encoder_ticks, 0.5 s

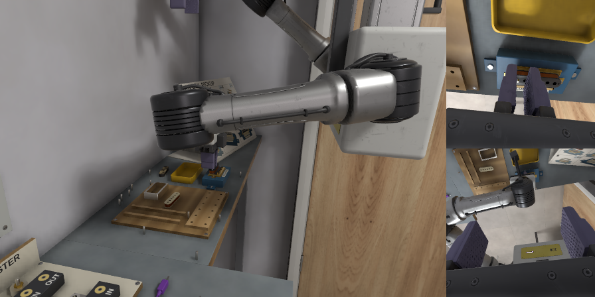R joints 129 4 -94 63 -55 106 -118, 500 30 487, 0 0 -100, 0 -100 0, 94. L joints 82 24 -95 112 80 -86 85, 429 35 60, 0 0 -100, -7 -100 0, 13. Torso joints 310. Base. Camera 211 849 381, 20 -93 -31, -97 -22 3
3511,2095,982,2759,1426,3258,710,94,2979,2319,969,3322,2957,1075,3014,13,310,0,0,2048

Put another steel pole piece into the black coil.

3511,2095,982,2760,1426,3258,710,94,3000,2254,945,3371,2962,1082,2691,18,310,0,0,2048
